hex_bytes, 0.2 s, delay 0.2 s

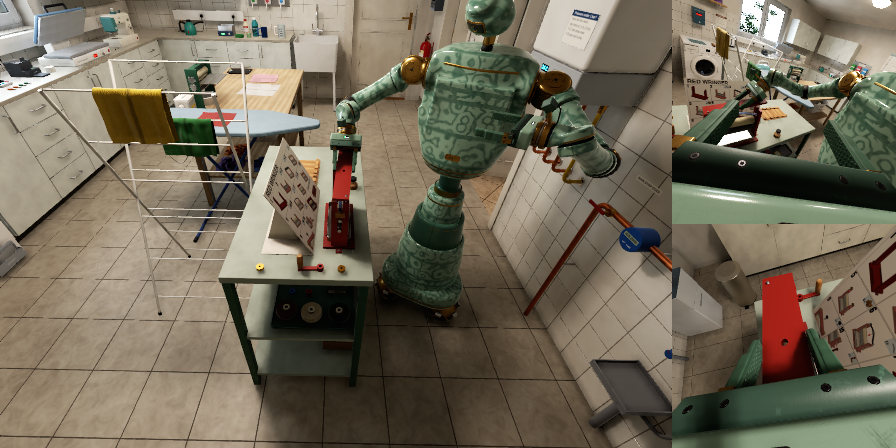R 40 571 1001, -6 68 -73, -100 -2 6, 57. L 432 341 859, -75 7 66, 65 -9 75, 110. Base. Camera 834, 1 64 77, 100 -2 0

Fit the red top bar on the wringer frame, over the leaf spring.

7FD75781F7F77F97FDF22800800800800800800000800800800
